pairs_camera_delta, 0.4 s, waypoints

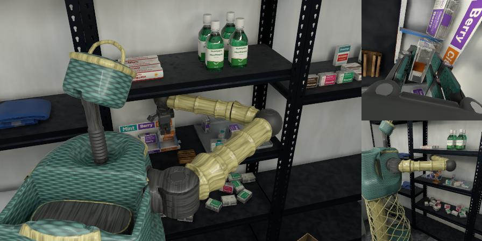R -82 40 1730, 0 61 79, -22 -77 60, 32. Base. Camera 1046, -3 -85 -52

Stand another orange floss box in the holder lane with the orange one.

position x=+1 y=+11 z=+8 rotation rx=-1.6 ry=+0.1 rz=+0.0 grip=-3 | base forward=+0 left=+0 turn_left=+0.0
